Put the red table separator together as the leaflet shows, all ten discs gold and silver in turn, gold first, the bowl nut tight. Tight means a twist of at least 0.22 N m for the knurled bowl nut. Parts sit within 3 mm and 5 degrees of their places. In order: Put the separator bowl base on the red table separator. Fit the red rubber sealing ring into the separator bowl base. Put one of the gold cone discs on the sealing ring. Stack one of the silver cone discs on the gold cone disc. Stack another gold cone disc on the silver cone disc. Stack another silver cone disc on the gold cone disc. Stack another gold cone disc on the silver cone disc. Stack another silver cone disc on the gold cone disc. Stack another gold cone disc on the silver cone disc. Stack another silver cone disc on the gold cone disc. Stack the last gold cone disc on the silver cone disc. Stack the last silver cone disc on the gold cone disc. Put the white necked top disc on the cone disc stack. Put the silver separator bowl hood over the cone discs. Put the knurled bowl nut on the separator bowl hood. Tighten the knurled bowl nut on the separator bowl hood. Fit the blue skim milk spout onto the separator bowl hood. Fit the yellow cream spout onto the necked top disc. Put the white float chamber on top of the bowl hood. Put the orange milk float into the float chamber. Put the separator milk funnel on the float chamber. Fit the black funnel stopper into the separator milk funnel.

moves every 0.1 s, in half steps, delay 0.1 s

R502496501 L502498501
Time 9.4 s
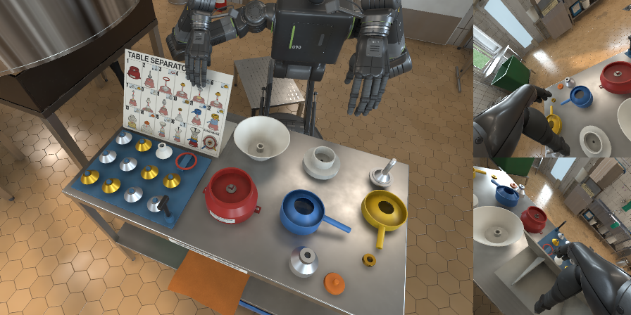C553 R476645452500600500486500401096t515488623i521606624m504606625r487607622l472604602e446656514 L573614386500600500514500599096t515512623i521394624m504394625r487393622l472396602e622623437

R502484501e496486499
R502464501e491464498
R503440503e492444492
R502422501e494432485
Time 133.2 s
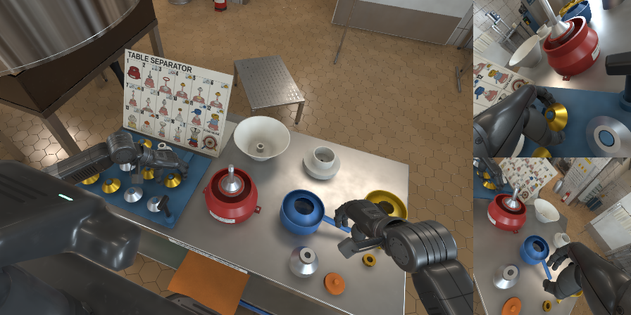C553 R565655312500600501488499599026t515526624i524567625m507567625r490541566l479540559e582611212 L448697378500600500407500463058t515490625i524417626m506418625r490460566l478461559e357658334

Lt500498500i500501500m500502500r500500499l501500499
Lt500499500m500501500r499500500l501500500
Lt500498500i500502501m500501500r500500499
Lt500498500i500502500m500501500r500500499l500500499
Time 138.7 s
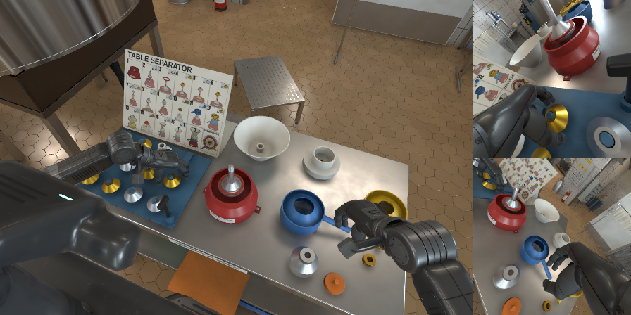C553 R565655312500600501488499599026t515526624i524567625m507567625r490541566l479540559e582611212 L448697378500600500407500463067t515494625i524412626m506412625r490460566l479461560e357658334

hold
L499478498
L499456498
L498448501
L498458501
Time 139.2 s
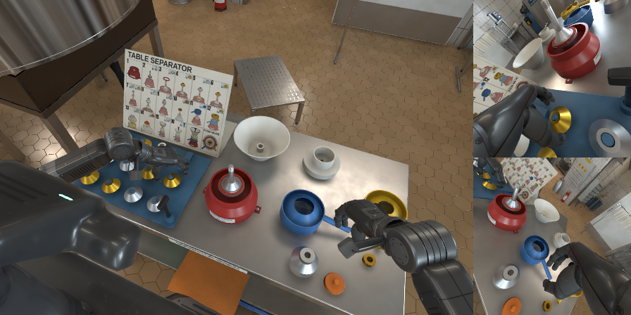C553 R565655312500600501488499599026t515526624i524567625m507567625r490541566l479540559e582611212 L448691377500600500407500463068t515495625i524412626m506412625r490460566l479461560e357656335

L498474501
hold
hold
hold
L500512500
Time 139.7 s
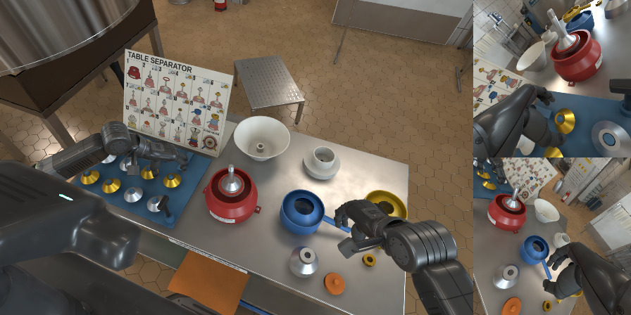C553 R565655312500600501488499599026t515526624i524567625m507567625r490541566l479540559e582611212 L448687377500600500407500463068t515495625i524412626m506412625r490460566l479461560e357654337

L500526500
L500534500
L498536501
L498532501
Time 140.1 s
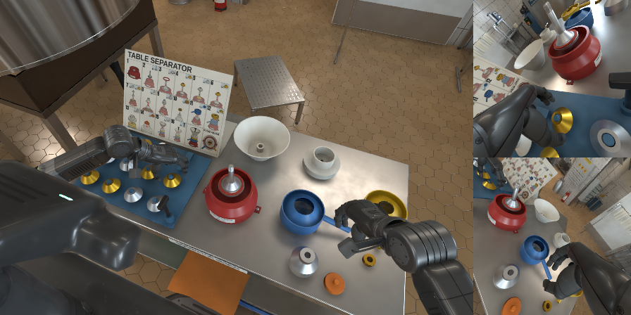C553 R565655312500600501488499599026t515526624i524567625m507567625r490541566l479540559e582611212 L448691378500600500407500463068t515495625i524412626m506412625r490460566l479461560e357656335

L500526500
L500514500
L500504500
hold
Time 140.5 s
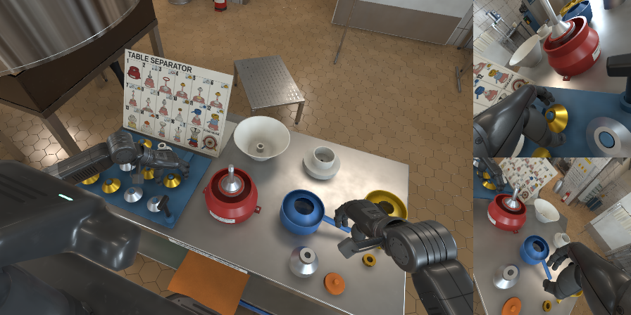C553 R565655312500600501488499599026t515526624i524567625m507567625r490541566l479540559e582611212 L448697378500600500407500463068t515495625i524412626m506412625r490460566l479461560e357658334

hold
Lt500496500i500504500m500505500
hold
Li500504500m500505500
Lt500497500i500504500m500503500
L498498501t500497500
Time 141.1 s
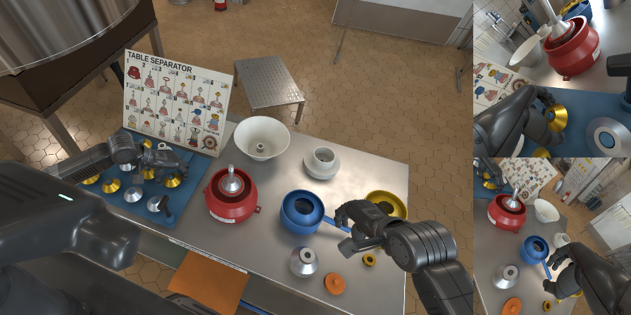C553 R565655312500600501488499599026t515526624i524567625m507567625r490541566l479540559e582611212 L448697378500600500407500463061t515492625i524415626m506416625r490460566l479461560e357658334

Lt500497500
Li500501500m500502500r500500499l500500499
Lt500498500i500501500r500500498l500500498
Lt500499500m500501500r499500500l501500500
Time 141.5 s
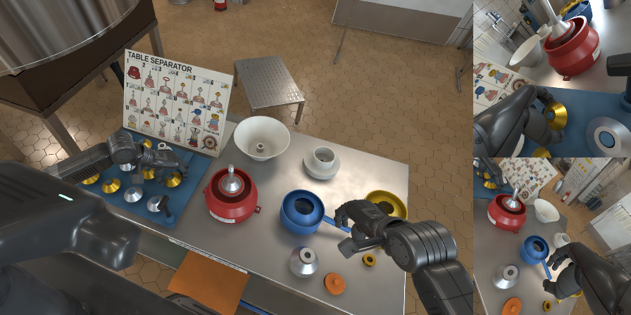C553 R565655312500600501488499599026t515526624i524567625m507567625r490541566l479540559e582611212 L448697378500600500407500463056t515489625i524419626m506418625r490460566l479461560e357658334

Li500499500m500499500r500500501l500500501
Li500499500l500500501
hold
hold
Lt500505500i500494500m500494500
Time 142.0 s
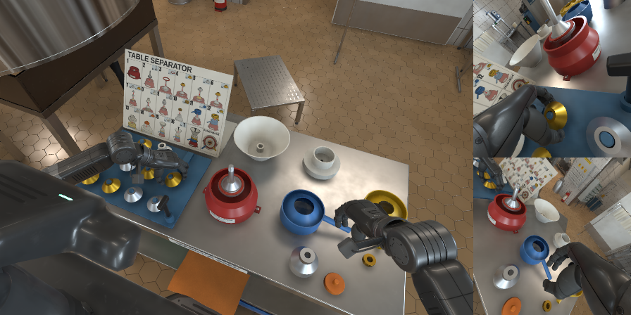C553 R565655312500600501488499599026t515526624i524567625m507567625r490541566l479540559e582611212 L448697378500600500407500463055t515488625i524418626m506419625r490460566l478461560e357658334

Lt500507500i500493500m500493500
Lm500494500
hold
hold
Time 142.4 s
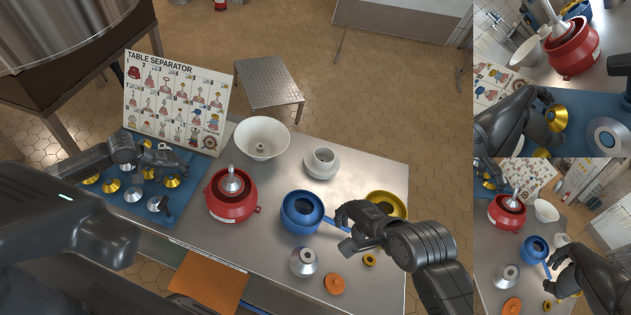C553 R565655312500600501488499599026t515526624i524567625m507567625r490541566l479540559e582611212 L448697378500600500407500463067t515494625i524412626m506412625r490460566l479461560e357658334

hold
L500478500
L500458500
L498450501
L497458499
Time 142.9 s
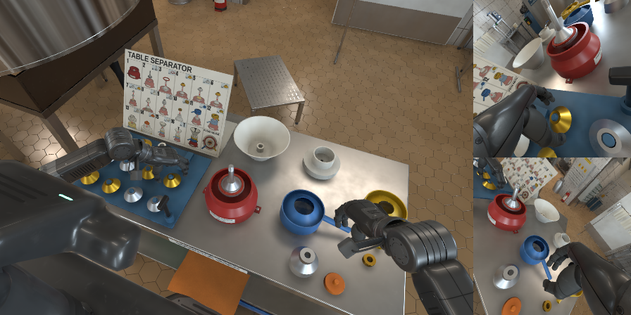C553 R565655312500600501488499599026t515526624i524567625m507567625r490541566l479540559e582611212 L448693378500600500407500463068t515495625i524412626m506411625r490460566l479461560e357656335

L500474500
L500490500
hold
hold
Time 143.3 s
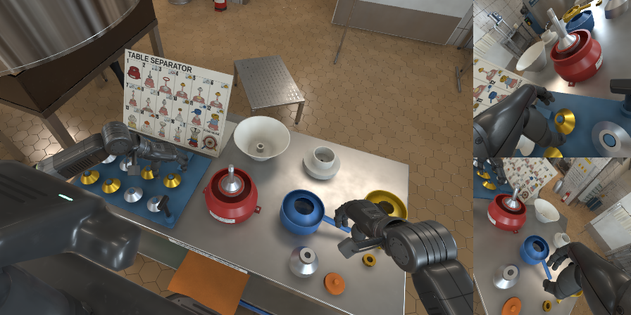C553 R565655312500600501488499599026t515526624i524567625m507567625r490541566l479540559e582611212 L448687378500600500407500463068t515495625i524412626m506411625r490460566l479461560e357655337

L498512501
L498526501
L497534499
L497536499
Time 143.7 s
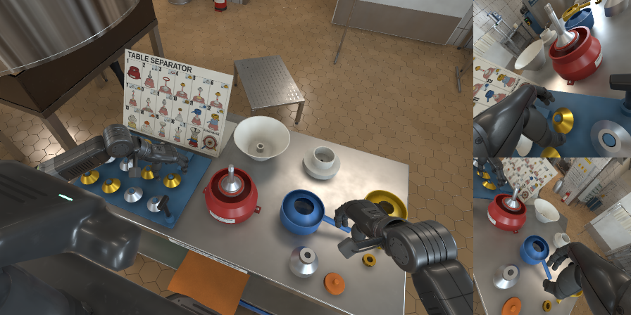C553 R565655312500600501488499599026t515526624i524567625m507567625r490541566l479540559e582611212 L448691378500600500407500463068t515495625i524412626m506411625r490460566l479461560e357655336

L498532501
L498524501
L500514500
hold
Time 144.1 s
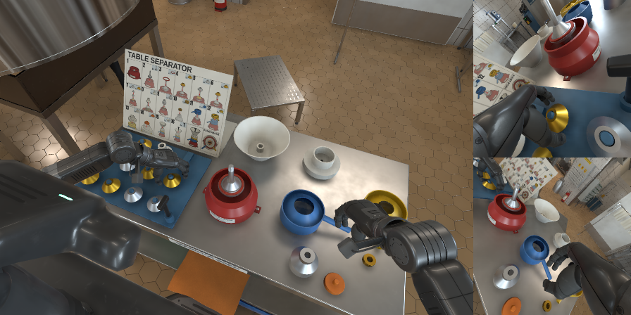C553 R565655312500600501488499599026t515526624i524567625m507567625r490541566l479540559e582611212 L448697378500600500407500463068t515495625i524412626m506411625r490460566l479461560e357657334

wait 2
Lt500496500i500504500m500505500
hold
Li500504500m500505500
Lt500497500i500504500m500504500
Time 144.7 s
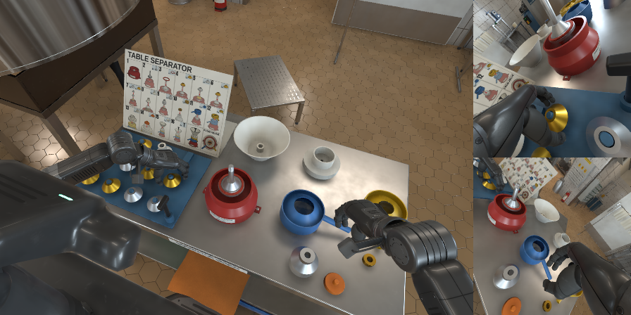C553 R565655312500600501488499599026t515526624i524567625m507567625r490541566l479540559e582611212 L448697378500600500407500463064t515493625i524414626m506414626r490460566l479461560e357658334

Lt500497500
Lt500497500
Li500501500m500502500l500500499
Li500501500r500499498l500500498
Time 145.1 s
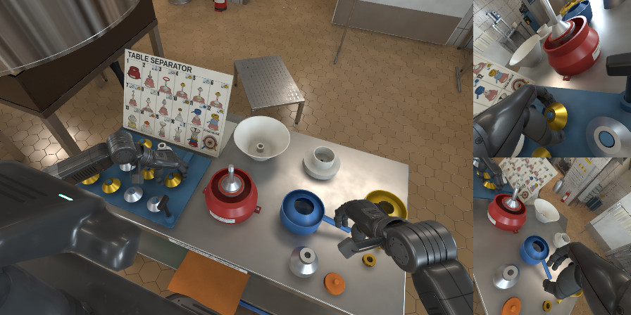C553 R565655312500600501488499599026t515526624i524567625m507567625r490541566l479540559e582611212 L448697378500600500407500463056t515490625i524418626m506419626r490460566l479461560e357658334

Lm500500499r500499500l501500500
Lm500499500r500500501
Ll500500501
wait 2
Lt500505500i500493500m500494500
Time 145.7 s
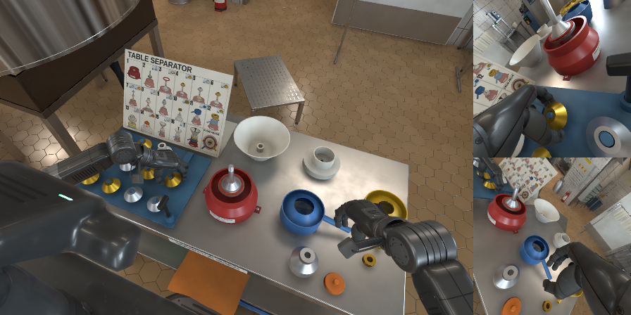C553 R565655312500600501488499599026t515526624i524567625m507567625r490541566l479540559e582611212 L448697378500600500407500463055t515489625i524419626m506419626r490460566l479461560e357658334

Lt500506500i500492500m500492500
hold
hold
hold
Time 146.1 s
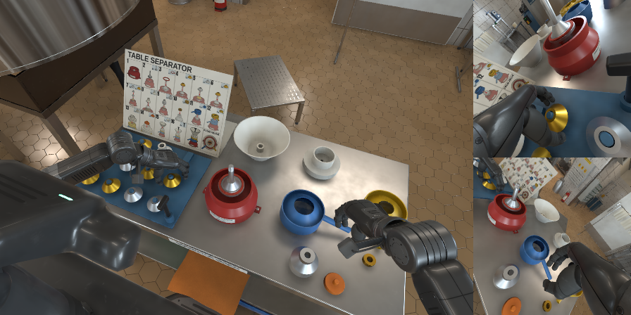C553 R565655312500600501488499599026t515526624i524567625m507567625r490541566l479540559e582611212 L448697378500600500407500463066t515493625i524412626m506413626r490460566l478461560e357658334

hold
L498478501
L498456501
L498450501
L499458498
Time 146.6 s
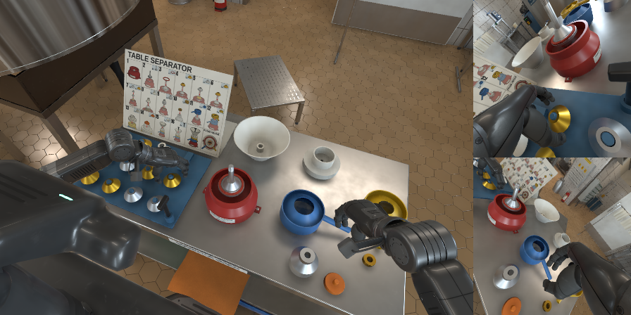C553 R565655312500600501488499599026t515526624i524567625m507567625r490541566l479540559e582611212 L448694378500600500407500463068t515495625i524411626m506411626r490460566l478461560e357656335

L500474500
hold
hold
hold
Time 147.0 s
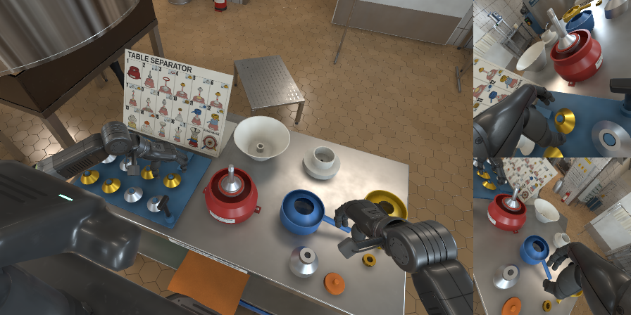C553 R565655312500600501488499599026t515526624i524567625m507567625r490541566l479540559e582611212 L448687378500600500407500462068t515495625i524411626m506411626r490460566l478461560e357654336

hold
L498512501
L498526501
L499534498
L499536498
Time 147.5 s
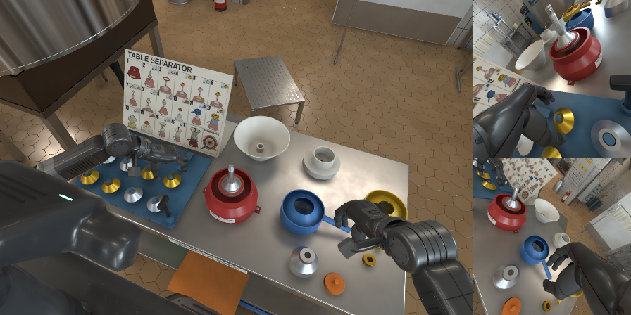C553 R565655312500600501488499599026t515526624i524567625m507567625r490541566l479540559e582611212 L448690378500600500407500463068t515495625i524411626m506411626r490460566l478461560e357655336

L500530500
L498524501
L498514501
hold
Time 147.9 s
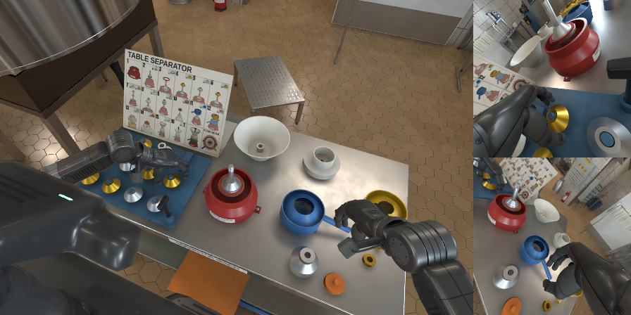C553 R565655312500600501488499599026t515526624i524567625m507567625r490541566l479540559e582611212 L448697378500600500407500463068t515495625i524411626m506411626r490460566l478461560e357657334

hold
hold
Lt500496500i500504500m500505500
L500498500
Li500504500m500505500
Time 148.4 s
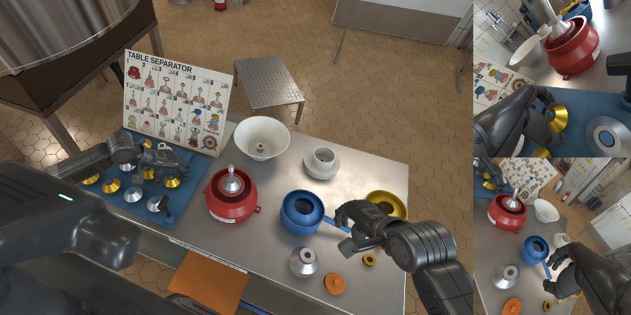C553 R565655312500600501488499599026t515526624i524567625m507567625r490541566l479540559e582611212 L448697378500600500407500463064t516493625i524414626m506414626r490460566l478461560e357658334

Lt499497500i500504500m500504500
L500498500t499497500
Lt500497500
Lm500502500r500500499l501500499
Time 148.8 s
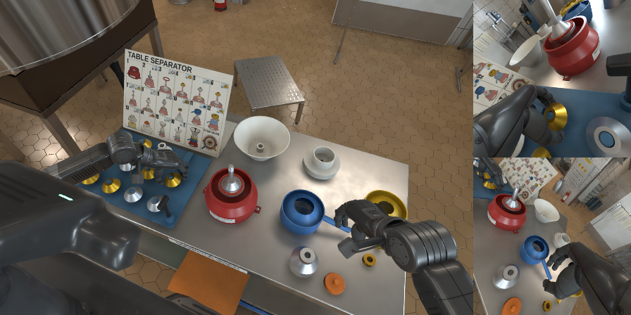C553 R565655312500600501488499599026t515526624i524567625m507567625r490541566l479540559e582611212 L448697378500600500407500463056t515489625i524418626m506418626r490460566l478461560e357658334

Lt500500499m501500500r499500500l501500500
Lt500498500i500502500m500501500r500500499
Lt500499500i500501500m500499500r500500501
Lr500500501
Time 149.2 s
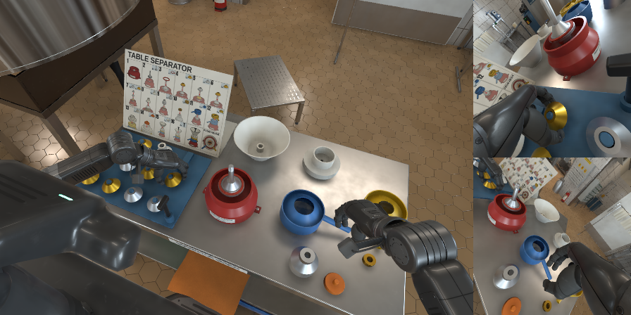C553 R565655312500600501488499599026t515526624i524567625m507567625r490541566l479540559e582611212 L448697378500600500407500463054t515488624i524419626m506419626r490460566l479461559e357658334

Lr500500501
Lr500500499
Lr500500499
hold
Lt500506500i500494500m500495500
Lt500508500i500492500m500493500
hold
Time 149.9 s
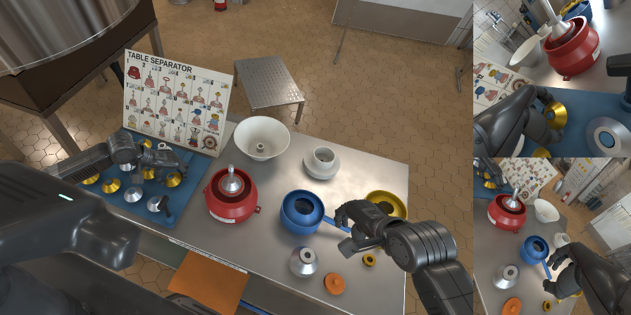C553 R565655312500600501488499599026t515526624i524567625m507567625r490541566l479540559e582611212 L448697378500600500407500463054t515488625i524419626m506418626r490460566l479461560e357658334

Lt500503500
hold
hold
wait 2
L499478498
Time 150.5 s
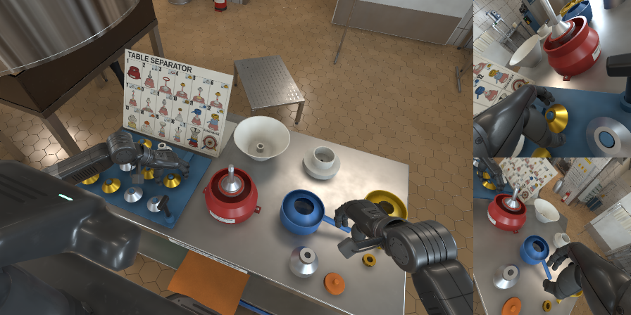C553 R565655312500600501488499599026t515526624i524567625m507567625r490541566l479540559e582611212 L448697378500600500407500463069t515495625i524411626m506412626r490460566l479461560e357658334

L497458499
L498450501
L498458501
L498474501
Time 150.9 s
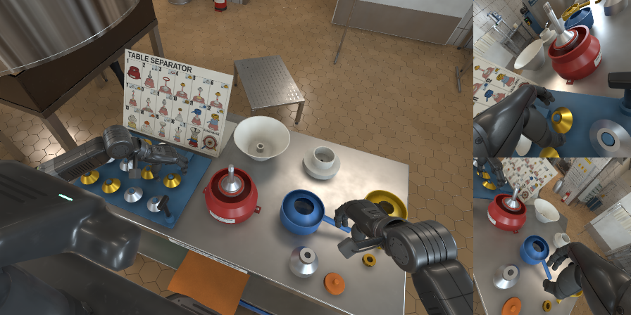C553 R565655312500600501488499599026t515526624i524567625m507567625r490541566l479540559e582611212 L448689377500600500407500463069t515495625i524411626m506412626r490460566l479461560e357656335

hold
L500498500
hold
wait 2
L500512500
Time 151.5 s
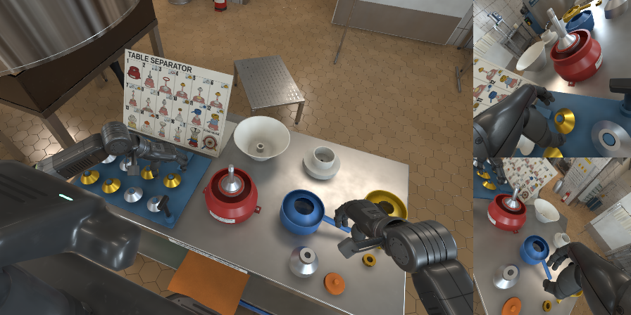C553 R565655312500600501488499599026t515526624i524567625m507567625r490541566l479540559e582611212 L448687378500600500407500463069t515495625i524411626m506412626r490460566l479461560e357655336

L500524500
L498534501
L498536501
L500532500
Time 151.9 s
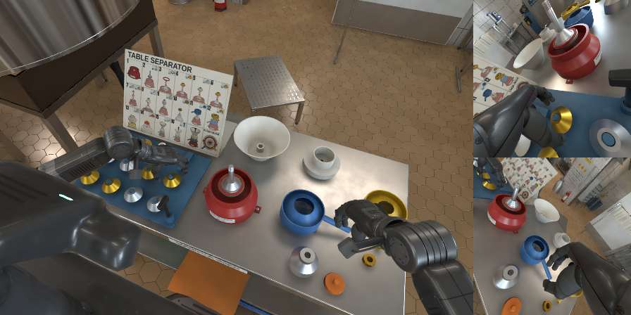C553 R565655312500600501488499599026t515526624i524567625m507567625r490541566l479540559e582611212 L448693378500600500407500463069t515495625i524411626m506412626r490460566l479461560e357656335

L500524500
L498512501
hold
hold
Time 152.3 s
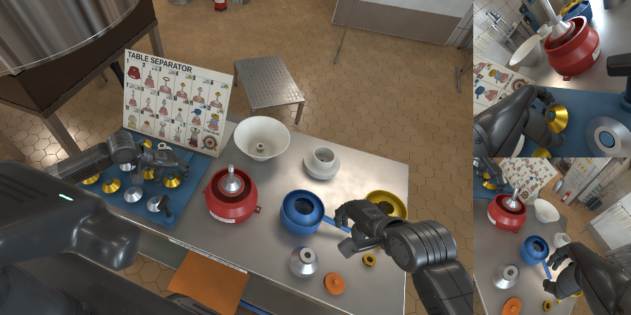C553 R565655312500600501488499599026t515526624i524567625m507567625r490541566l479540559e582611212 L448697378500600500407500463069t515495625i524411626m506412626r490460566l479461560e357658334

hold
L500500500t500495500i500504500m500505500
hold
Li500504500m500505500
Lt500496500i500504500m500503500
Lt500499500i500501500
